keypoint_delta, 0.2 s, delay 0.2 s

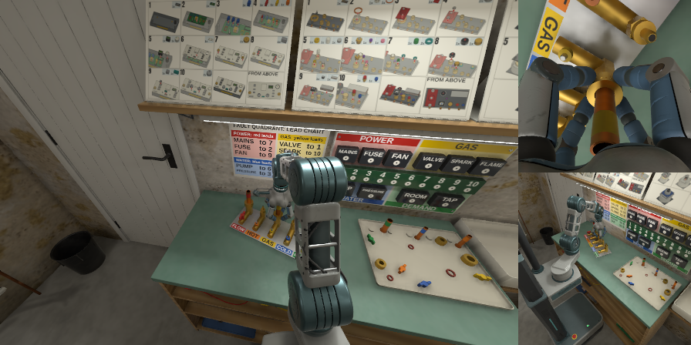R 85 650 536, 0 100 0, 67 0 74, 36, tips 0 -27 156, 27 0 156, 0 28 157, -28 0 157. Base. Camera 736, 0 61 79, 100 0 0

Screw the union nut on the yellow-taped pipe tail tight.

R502499501496501542503501456t500512495i481500491m500478489r522500490
